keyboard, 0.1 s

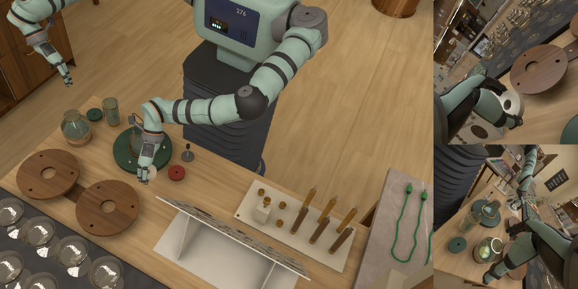R -444 879 938, 0 100 -1, 73 -1 -69, 81, tips 13 -10 103, 18 89 104, 3 90 105. L -140 995 647, 0 100 -1, 16 1 99, 49, tips 13 -7 105, 18 -68 105, 4 -68 105. Base. Camera 1115, 6 79 61, 100 -8 0

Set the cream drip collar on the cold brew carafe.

L> a5 r11 w20 e4 x15
